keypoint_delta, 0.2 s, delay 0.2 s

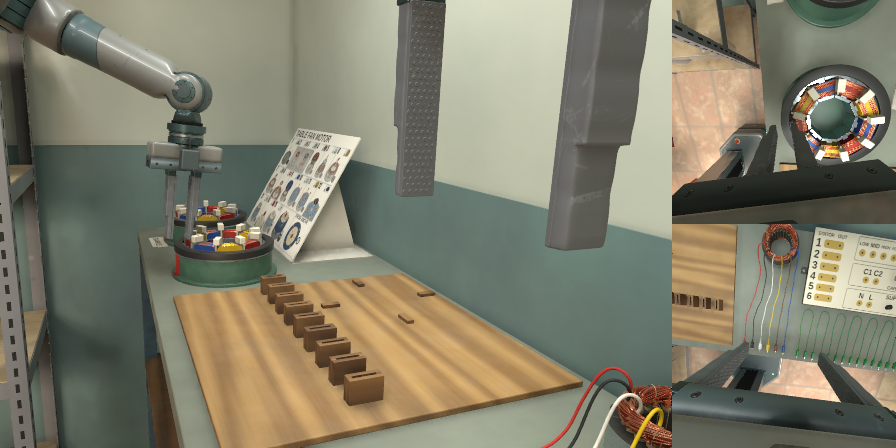R 79 45 293, 0 100 0, 37 0 -93, 128. L -290 243 1009, -9 99 -6, 88 11 47, 25. Base. Camera 331, 1 21 98, 100 -3 0

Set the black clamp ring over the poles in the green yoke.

R500500500500500500500500500 L508412483560504534455499477 B500500500
